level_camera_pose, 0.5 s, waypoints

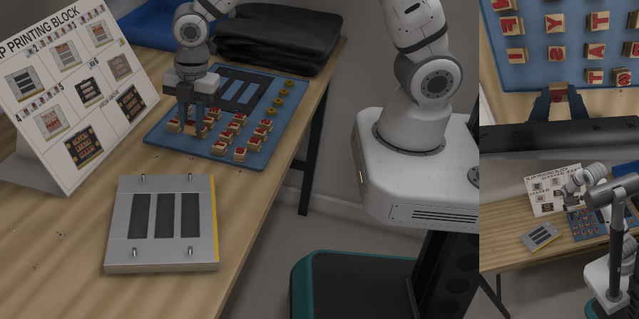R -77 586 932, 0 100 0, 95 0 -30, 25. Camera 655, 3 59 81, 100 -5 0
R481647483500600500595500470025

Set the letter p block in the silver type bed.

R466645446500600500600500497019
